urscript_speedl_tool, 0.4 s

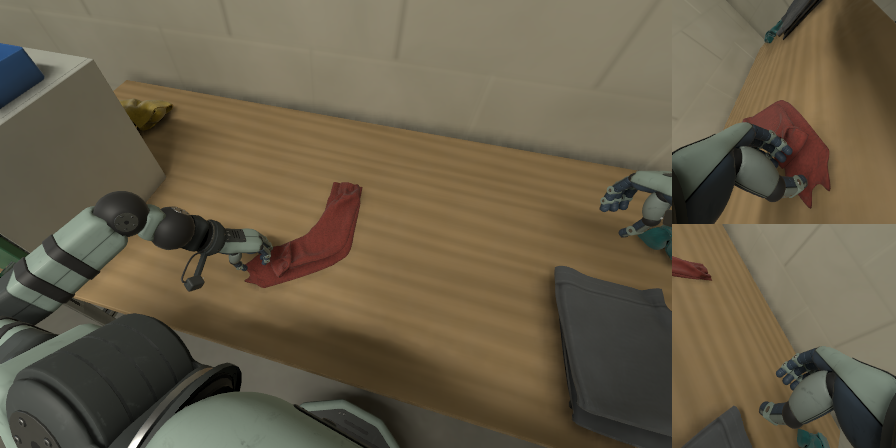R 440 398 294, 0 100 -1, 0 1 100, 36, tips 13 15 104, 18 63 106, 3 63 105, -11 64 102. L -176 603 326, 0 100 1, -91 0 -42, 30, tips 13 -18 105, 18 -60 105, 3 -60 105, -11 -61 102. Base. Head 26 54. Camera 651, 0 82 58, 100 0 0

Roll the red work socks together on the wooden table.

speedl(in_tool([0.000, 0.000, 0.000, 0.00, 0.00, 0.00]), a=5) # right
rq_move(142) # right
set_thumb([0.000, 0.000, 0.000]) # right
set_index([0.000, 0.000, 0.000]) # right
set_middle([0.000, 0.000, 0.000]) # right
set_ring([0.000, 0.000, 0.000]) # right
speedl(in_tool([0.001, 0.008, 0.060, 0.00, 0.01, 0.00]), a=5) # left
rq_move(165) # left
set_thumb([0.002, -0.004, 0.000]) # left
set_index([0.000, 0.000, 0.000]) # left
set_middle([0.000, 0.000, 0.000]) # left
set_ring([0.000, 0.000, 0.000]) # left
set_base([0.000, 0.000, 0.000])
set_head([0.00, 0.00])
